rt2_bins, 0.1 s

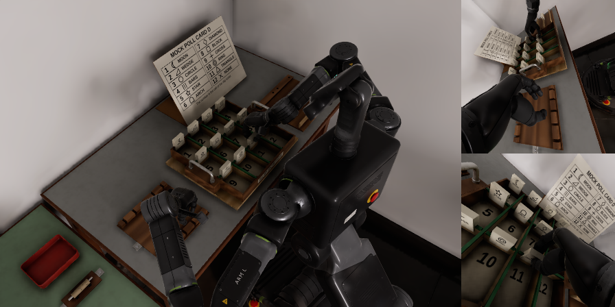R 403 -65 86, 2 0 -100, 98 20 2, 10, tips 15 34 124, 24 60 125, 6 60 125, -10 43 56, -22 41 51. L 256 348 165, 0 0 -100, -54 84 0, 30, tips 15 -25 124, 24 -70 125, 7 -69 125, -10 -41 66, -22 -39 60. Base. Camera -261 634 1150, 48 -42 -77, -66 -75 1

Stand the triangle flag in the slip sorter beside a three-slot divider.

0 128 128 127 128 128 128 255 128 128 128 128 128 128 128 128 128 128 128 128 128 128 128 128 128 128 128 128 128 175 128 128 128 128 128 128 128 128 128 128 128 128 128 128 128 128 128 128
